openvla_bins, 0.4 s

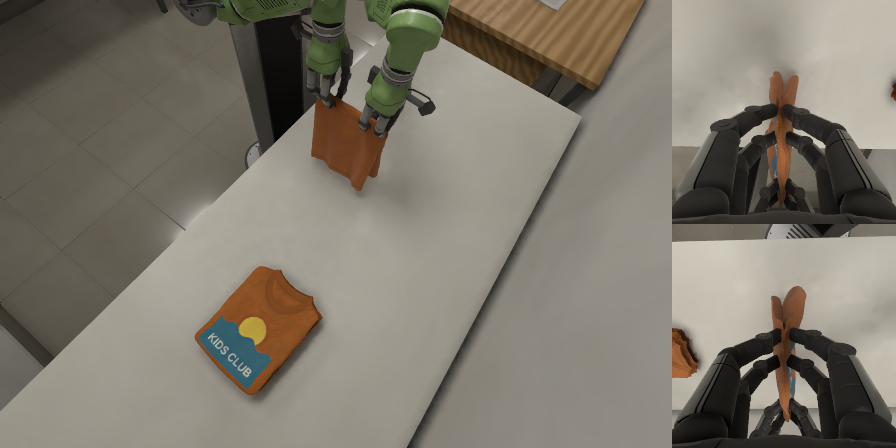R -16 -294 716, -2 41 91, 59 -73 34, 2, tips 18 -7 146, 18 12 146, -18 9 147, -18 -10 147. L 90 -216 696, -12 34 93, -60 73 -34, 2, tips 19 4 147, 18 -14 146, -18 -11 147, -18 7 146. Base. Camera 1622, 8 -36 -93

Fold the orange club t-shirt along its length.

127 128 129 130 126 129 0 128 128 128 128 128 128 128 128 128 128 128 128 127 128 129 128 128 128 0 128 128 128 128 128 128 128 128 128 128 128 128 128 128 128
